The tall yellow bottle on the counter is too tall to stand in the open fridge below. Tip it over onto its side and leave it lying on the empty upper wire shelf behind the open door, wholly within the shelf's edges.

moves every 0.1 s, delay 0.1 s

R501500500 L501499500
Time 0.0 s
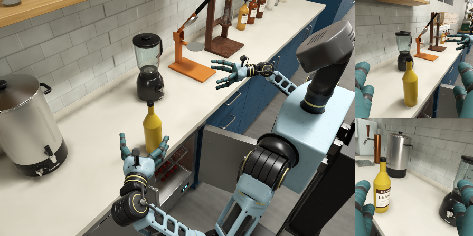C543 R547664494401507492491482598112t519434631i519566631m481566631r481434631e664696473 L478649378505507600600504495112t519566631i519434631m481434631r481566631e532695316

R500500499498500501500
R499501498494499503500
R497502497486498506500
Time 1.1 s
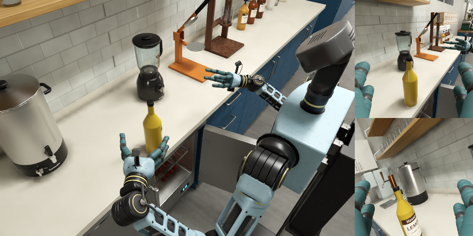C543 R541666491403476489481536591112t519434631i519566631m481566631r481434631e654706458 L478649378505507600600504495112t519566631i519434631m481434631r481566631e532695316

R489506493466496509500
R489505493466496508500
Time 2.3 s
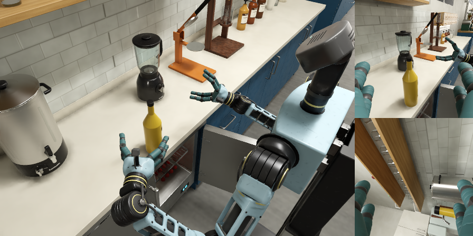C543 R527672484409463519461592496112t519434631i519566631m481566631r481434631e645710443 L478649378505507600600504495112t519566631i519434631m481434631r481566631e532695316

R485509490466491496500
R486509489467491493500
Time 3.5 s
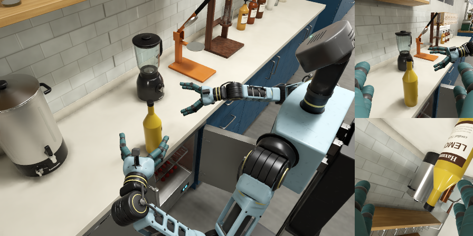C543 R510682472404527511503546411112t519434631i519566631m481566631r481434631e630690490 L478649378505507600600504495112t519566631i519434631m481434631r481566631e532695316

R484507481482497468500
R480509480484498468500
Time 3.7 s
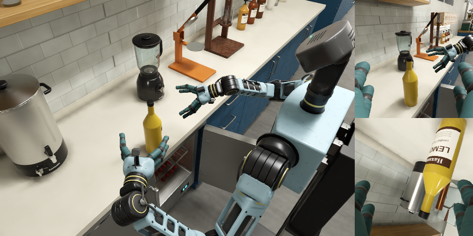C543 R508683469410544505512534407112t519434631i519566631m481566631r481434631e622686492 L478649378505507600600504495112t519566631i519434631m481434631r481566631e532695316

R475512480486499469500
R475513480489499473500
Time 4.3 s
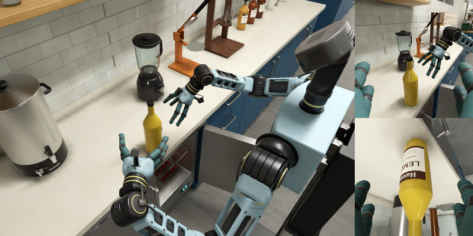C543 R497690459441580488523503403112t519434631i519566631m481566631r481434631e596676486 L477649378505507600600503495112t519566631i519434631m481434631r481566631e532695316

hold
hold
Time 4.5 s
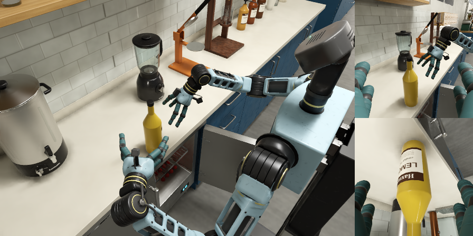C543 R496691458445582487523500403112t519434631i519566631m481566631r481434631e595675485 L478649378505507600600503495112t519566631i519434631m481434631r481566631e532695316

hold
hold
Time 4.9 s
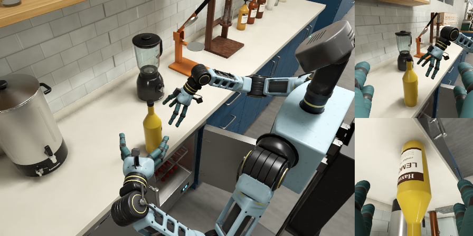C543 R496691458445582487523500403112t519434631i519566631m481566631r481434631e595675485 L477649378505507600600503495112t519566631i519434631m481434631r481566631e532695316

hold
hold
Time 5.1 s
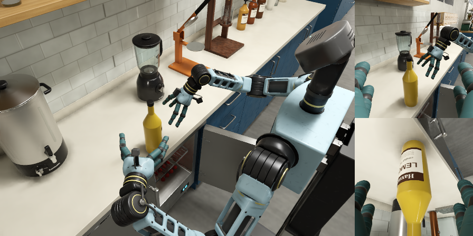C543 R496691459444582487523500403112t519434631i519566631m481566631r481434631e595675485 L478649378505507600600504495112t519566631i519434631m481434631r481566631e532695316

hold
R501500500t500501500i500499500m500499500r500501500
R496504499500501500500t500503501i500496501m500496501r500504501
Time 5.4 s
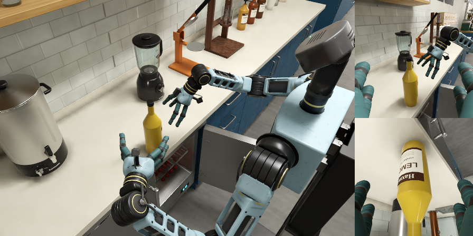C543 R496691459444582487523500403112t519434631i519566631m481566631r481434631e595675485 L478649378505507600600504495112t519566631i519434631m481434631r481566631e532695316

R489509497t500508503i500488504m500488504r500512504
R478517494500502499500t500503501i500496502m500496502r500504502
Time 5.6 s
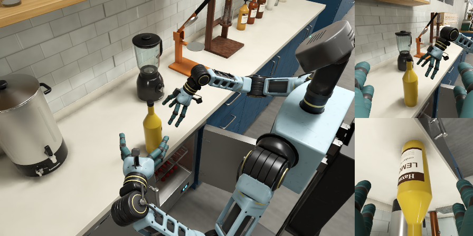C543 R495692459445582487523500403111t519436632i519564632m481564632r481436632e595675485 L478649378505507600600504495112t519566631i519434631m481434631r481566631e532695316

R469524492500502499500t500506502i500490503m500490503r500510503
R463530491500503499500t500510502i500484503m500484503r500516503
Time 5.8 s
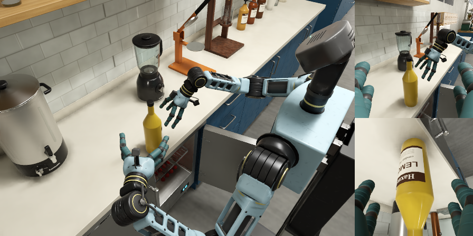C543 R492694458445582487522500403103t519440633i519559634m481559634r481441634e592675483 L478649378505507600600504495112t519566631i519434631m481434631r481566631e532695316

R462531491
R468526492501503500500t500492497i500511496m500511496r500489496
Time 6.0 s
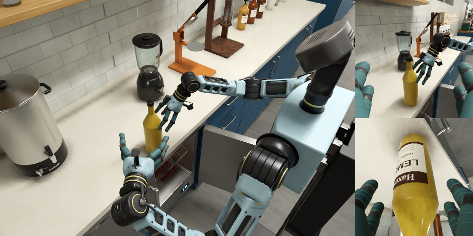C543 R484700456446583488521499402087t519446635i519550636m481550636r481450636e588674479 L477649378505507600600503495112t519566631i519434631m481434631r481566631e532695316

R476520494t500489496m500517494
R484514496m500516494r500484495
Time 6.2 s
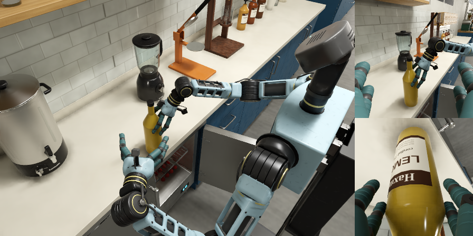C543 R478705455446583489519499402095t519442633i519553635m481555634r481447635e584673474 L478649378505507600600504495112t519566631i519434631m481434631r481566631e532695316

R490508498500501501500m500506497r500493497
Rm500501500
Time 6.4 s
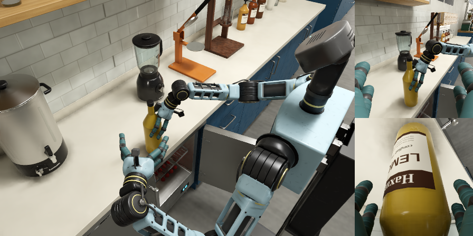C543 R475707454446583489519500402109t519437631i519562632m481564631r481437632e581672471 L477649378505507600600503495112t519566631i519434631m481434631r481566631e532695316

hold
hold
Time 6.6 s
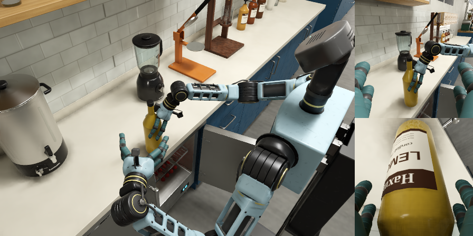C543 R475708454446583490518500402110t519437631i519563631m481564630r481436631e580671470 L477649378505507600600503495112t519566631i519434631m481434631r481566631e532695316

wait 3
Rt500506500i500496500m500495500r500506500
hold
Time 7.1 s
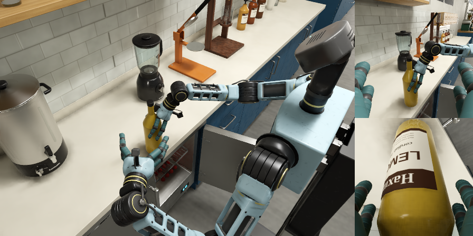C543 R474708454445583490518500402110t519437631i519563631m481564631r481436631e580671470 L478649378505507600600503495112t519566631i519434631m481434631r481566631e532695316

Rt500505500i500496500r500506500
Rt500505500i500496500m500496500r500506500
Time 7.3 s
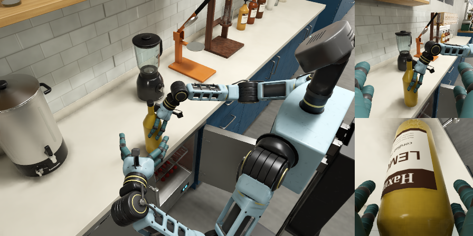C543 R474708454445583490518500402102t519442631i519560631m481560631r481441631e580671470 L478649378505507600600504495112t519566631i519434631m481434631r481566631e532695316

Rt500505500i500496500m500496500r500506500
Rt500505500i500496500m500496500r500505500
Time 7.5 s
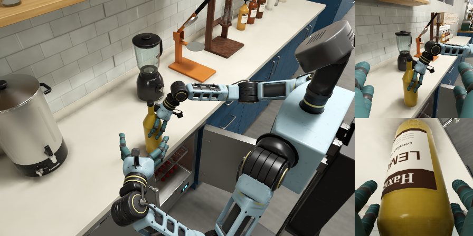C543 R475708454445583490518500402097t519445631i519558632m481558631r481444631e580671470 L478649378505507600600504495112t519566631i519434631m481434631r481566631e532695316

Rt500505500i500496500m500496500r500505500
Rt500505500i500496499m500496499r500506500
Rt500505500i500496499m500496499r500506500
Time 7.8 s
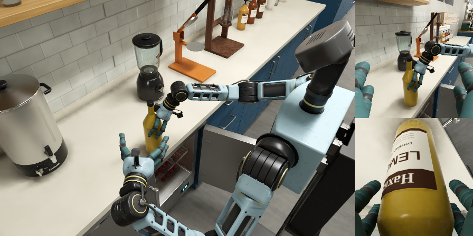C543 R474708454445583490518500402088t519449631i519554632m481554631r481449631e580671470 L478649378505507600600503495112t519566631i519434631m481434631r481566631e532695316

Rt500505500i500496500m500496500r500506500
Rt500505500i500495500m500494500r500506500
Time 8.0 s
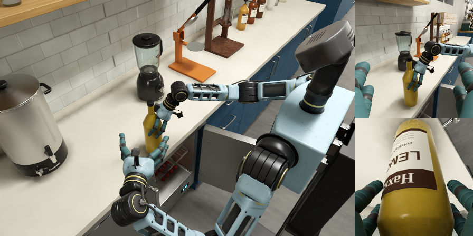C543 R475708454445583490518500402083t519453631i519552631m481551631r481452631e580671470 L478649378505507600600504495112t519566631i519434631m481434631r481566631e532695316

Rt500505500i500494500m500494500r500506500
Rt500501500m500495500r500506500
Rt500501500i500499500m500499500r500501500
Rt500513500i500482500m500482500r500518499
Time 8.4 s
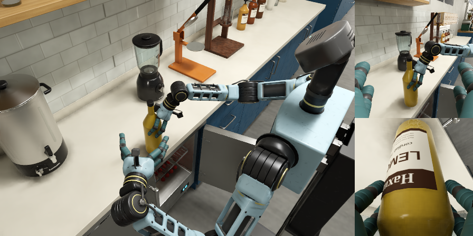C543 R474708454445583490518500402075t519456631i519548631m481547631r481458631e580671470 L478649378505507600600503495112t519566631i519434631m481434631r481566631e532695316

Rt500525497i500464496m500464496r500535494
Rt500533493i500451488m500452488r500547485
hold
R502496500r500545486
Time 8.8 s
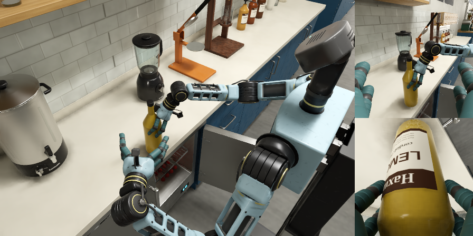C543 R474708454445583490518500402072t519458631i519546631m481545631r481459631e580671470 L477649378505507600600503495112t519566631i519434631m481434631r481566631e532695316

R503490500499502500500
R504480500497504500500
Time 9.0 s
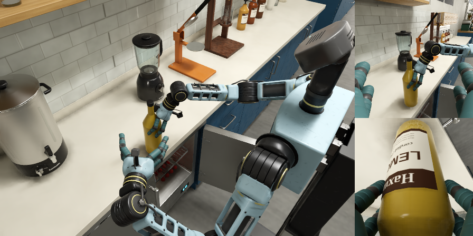C543 R474708454446583490518500402072t519458631i519546631m481545631r481460631e580671470 L477649378505507600600503495112t519566631i519434631m481434631r481566631e532695316

R506467499495507499500
R510459498493510498500
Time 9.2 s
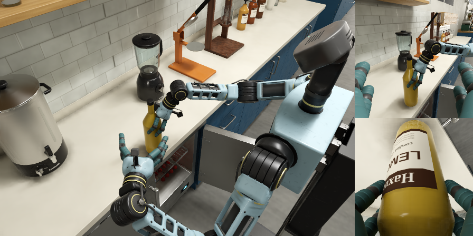C543 R474706454446584490515498401072t519458631i519546631m481545631r481460631e580671470 L477649378505507600600503495112t519566631i519434631m481434631r481566631e532695316

R515457497491513496500
R516462497488516495500
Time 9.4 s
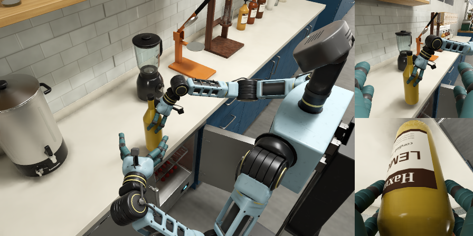C543 R476700454447584490509494401072t519458631i519546631m481545631r481460631e580670471 L477649378505507600600503495112t519566631i519434631m481434631r481566631e532695316

R517469498487518494500
R517476498486519494500
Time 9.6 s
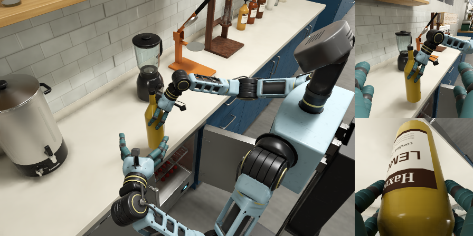C543 R478694453448585489499487401072t519458631i519546631m481545631r481459631e580668472 L477649378505507600600503495112t519566631i519434631m481434631r481566631e532695316

R517481499486519493500
R517484498486519493500
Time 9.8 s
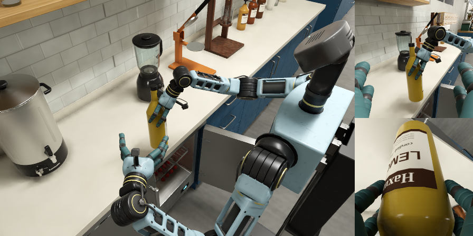C543 R481691453450586488488479403072t519458631i519546631m481545631r481459631e580668472 L477649378505507600600503495112t519566631i519434631m481434631r481566631e532695316

R517486498485519493500
R518488497485519493500
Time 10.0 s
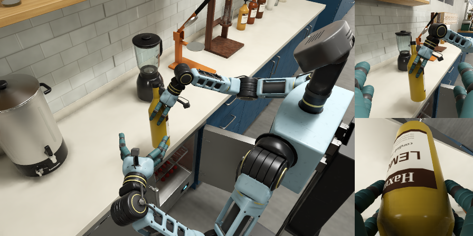C543 R483689453453587486476473407072t519458631i519546631m481545631r481459631e580668472 L477649378505507600600503495112t519566631i519434631m481434631r481566631e532695316

R518489498485519493500
R518491498486519493500
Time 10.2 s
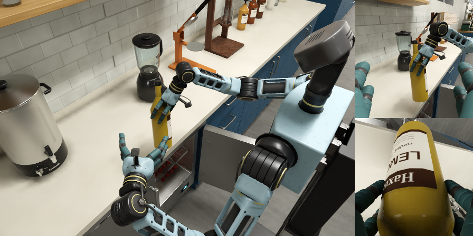C543 R486688452454588484465466413072t519458631i519546631m481545631r481459631e581669472 L477649378505507600600503495112t519566631i519434631m481434631r481566631e532695316

R518491498486519493500
R518492497486519493500
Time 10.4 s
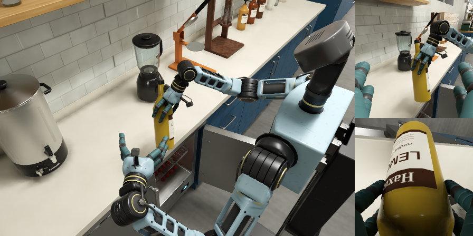C543 R488687452456588482454461420072t519458631i519546631m481545631r481459631e581670472 L477649378505507600600503495112t519566631i519434631m481434631r481566631e532695316

R518492497485519494500
R518493497485519494500
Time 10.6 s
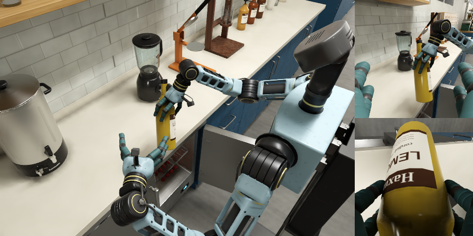C543 R491686451458588480444457429072t519458631i519546631m481545631r481459631e582672472 L477649378505507600600503495112t519566631i519434631m481434631r481566631e532695316

R518493498485519494500
R518493498485518494500
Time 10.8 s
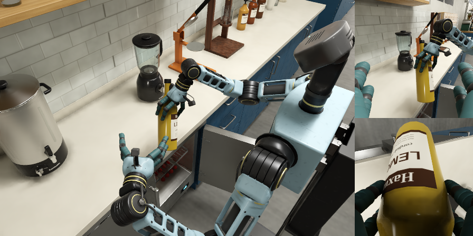C543 R493686451458588478435454440072t519458631i519546631m481544631r481459631e583674472 L477649378505507600600503495112t519566631i519434631m481434631r481566631e532695316

R518493498484518494500
R518493498484518495500
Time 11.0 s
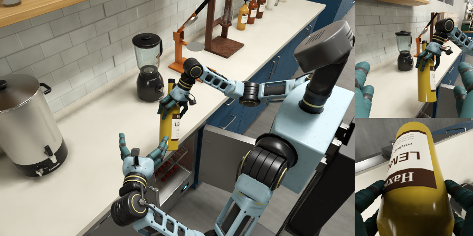C543 R496685450459588475427452451072t519458631i519546631m481544631r481459631e584676472 L477649378505507600600503495112t519566631i519434631m481434631r481566631e532695316

R518493498484518496500
R518493498483518496500
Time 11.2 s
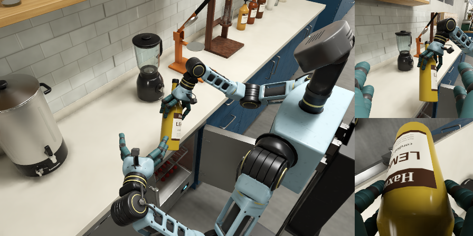C543 R498685450459587472422451461072t519458631i519546631m481544631r481459631e585678471 L477649378505507600600503495112t519566631i519434631m481434631r481566631e532695316

R518493498483518497500
R518493498483518498500
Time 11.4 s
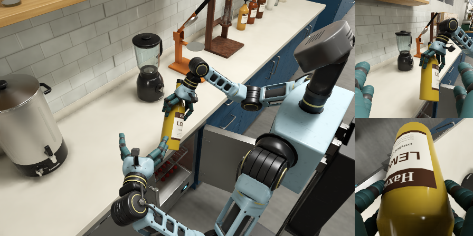C543 R501684449457585468417450477072t519458631i519546631m481544631r481459631e587681471 L477649378505507600600503495112t519566631i519434631m481434631r481566631e532695316

R518492498483518499500
R519492498482518499500
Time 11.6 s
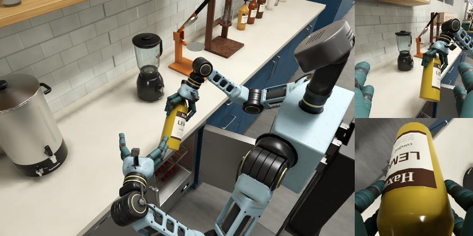C543 R503684449455582466414449491072t519457631i519546631m481544631r481459631e589684470 L477649378505507600600503495112t519566631i519434631m481434631r481566631e532695316

R519491497482518500500
R520491498482518500500
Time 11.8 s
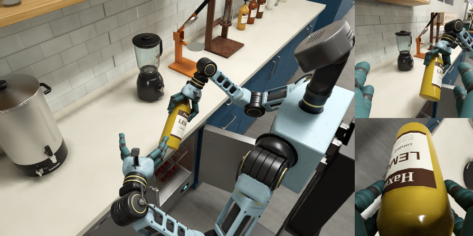C543 R506683449451579463414450506072t519458631i519546631m481544631r481459631e592687469 L477649378505507600600503495112t519566631i519434631m481434631r481566631e532695316

R520490498483518501500
R521490498483518501500
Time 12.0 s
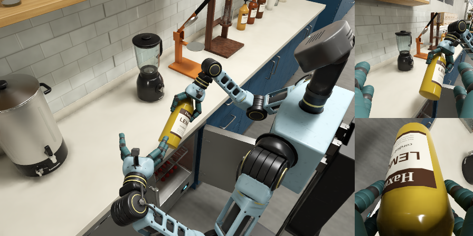C543 R509682448447575461415451520072t519457631i519546631m481544631r481459631e594691467 L477649378505507600600503495112t519566631i519434631m481434631r481566631e532695316

R522489498483517501500
R522488498482517501500
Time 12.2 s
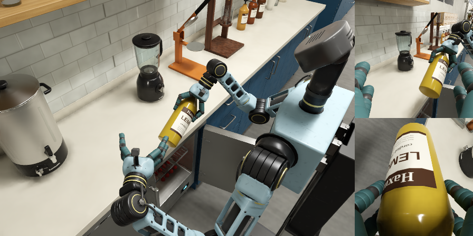C543 R512681448443572460418453533072t519457631i519546631m481544631r481459631e597694465 L477649378505507600600503495112t519566631i519434631m481434631r481566631e532695316

R523488498482517501500e515518478
R523488498482518501500
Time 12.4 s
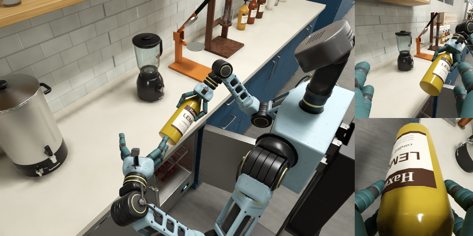C543 R515679447439568459422457546072t519458631i519546631m481544631r481459631e600697462 L477649378505507600600503495112t519566631i519434631m481434631r481566631e532695316

R523488498483517501500e516516480
R520488498485515502500e517512489
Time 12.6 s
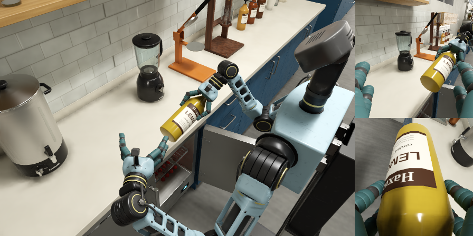C543 R518677447434564460428462558072t519458631i519546631m481544631r481459631e603700458 L477649378505507600600503495112t519566631i519434631m481434631r481566631e532695316

R517490498488512502500e516509496
R512492499492507501500e512507501
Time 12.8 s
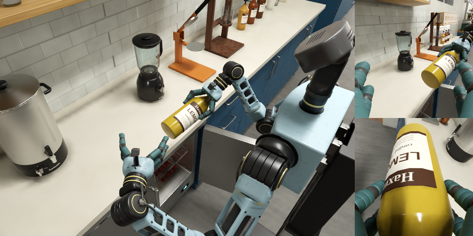C543 R521676447430560461434467567072t519458631i519546631m481544631r481459631e605702456 L477649378505507600600503495112t519566631i519434631m481434631r481566631e532695316

R507494499495503501500
R504496500497501501500
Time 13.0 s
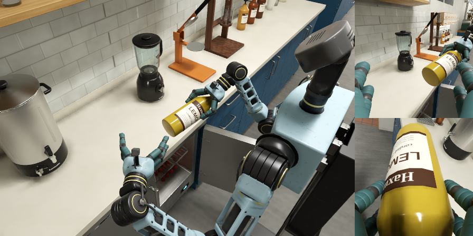C543 R523675447429559462436469571072t519458631i519546631m481544631r481459631e608703456 L477649378505507600600503495112t519566631i519434631m481434631r481566631e532695316

hold
hold
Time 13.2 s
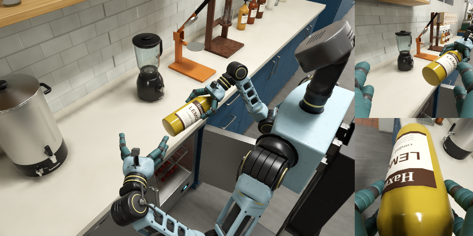C543 R523675447429559461437471572072t519458631i519546631m481544631r481459631e608703456 L477649378505507600600503495112t519566631i519434631m481434631r481566631e532695316

R504496500499500502500
R504496500499500503500
